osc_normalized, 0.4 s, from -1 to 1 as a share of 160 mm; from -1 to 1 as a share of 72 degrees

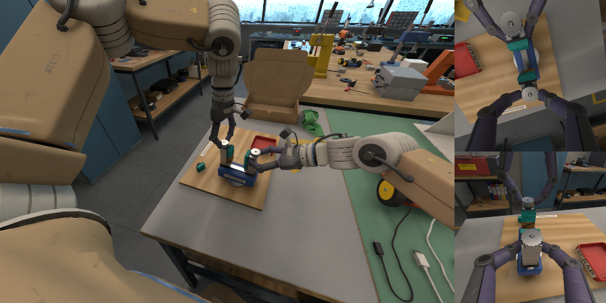R 457 193 134, -7 87 -50, 100 8 0, 23, tips 0 -19 145, 0 20 146. L 440 298 168, 0 0 -100, -100 3 0, 23, tips 0 20 145, 0 -20 146. Base. Head 34 41. Camera 97 50 499, 62 42 -66, 57 -82 0

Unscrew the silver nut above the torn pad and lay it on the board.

[0.000, 0.000, 0.000, 0.000, 0.000, 0.000, 0.87, 0.000, 0.000, 0.000, 0.000, 0.000, 0.000, -0.001, 0.001, 0.011, 0.000, 0.002, 0.013, 0.55, 0.000, 0.103, 0.032, 0.000, -0.142, 0.046, 0.000, 0.000, 0.000, 0.000, 0.000]
